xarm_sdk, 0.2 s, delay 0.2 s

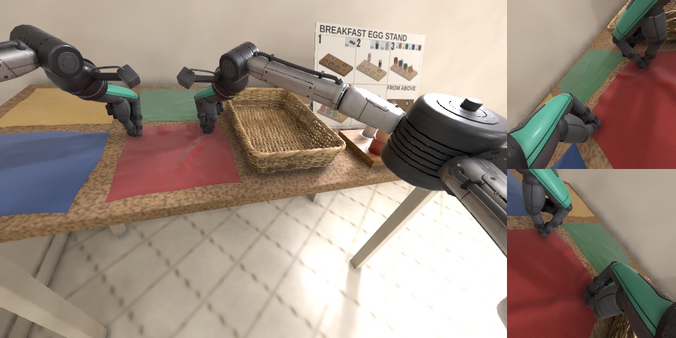R 752 -83 813, 1 1 -100, 93 37 2, 0, tips 15 40 122, 22 46 124, 6 44 122, -10 42 56, -22 41 52. L 755 96 815, 2 -1 -100, -93 37 -3, 0, tips 16 -45 124, 25 -48 125, 5 -45 124, -9 -40 63, -21 -39 57. Base. Head -18 20. Camera 251 -29 1105, 71 -29 -65, -29 -95 11
right.set_servo_cartesian([752.4, -83.1, 813.5, 179.0, -0.2, 111.8])
right.set_gripper_position(0)
right.move_thumb(15.0, 40.2, 122.2)
right.move_index(22.5, 45.9, 124.2)
right.move_middle(5.6, 43.6, 122.5)
right.move_ring(-9.6, 41.7, 56.5)
right.move_little(-21.7, 41.3, 51.5)
left.set_servo_cartesian([754.7, 96.0, 814.7, -178.4, -0.1, -111.7])
left.set_gripper_position(0)
left.move_thumb(15.7, -45.4, 123.6)
left.move_index(25.1, -47.8, 125.0)
left.move_middle(5.3, -44.5, 124.0)
left.move_ring(-9.4, -40.3, 63.2)
left.move_little(-21.1, -39.2, 57.1)
base.move(0.0, 0.0, 0.0)
head.move(-18.0, 20.1)

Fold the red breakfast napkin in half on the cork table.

right.set_servo_cartesian([752.6, -83.2, 814.9, 179.4, -0.2, 111.8])
right.move_thumb(18.1, 62.2, 112.3)
right.move_index(18.9, 33.3, 118.9)
right.move_middle(4.7, 36.3, 118.2)
right.move_ring(-10.6, 42.4, 55.8)
right.move_little(-21.5, 41.8, 50.9)
left.set_servo_cartesian([755.0, 95.9, 815.8, -178.6, -0.1, -111.7])
left.move_thumb(18.7, -71.7, 110.0)
left.move_index(18.6, -33.5, 118.2)
left.move_middle(4.3, -33.5, 116.8)
left.move_ring(-10.4, -40.3, 58.8)
left.move_little(-20.8, -39.6, 54.4)
base.move(0.1, 0.1, 0.0)
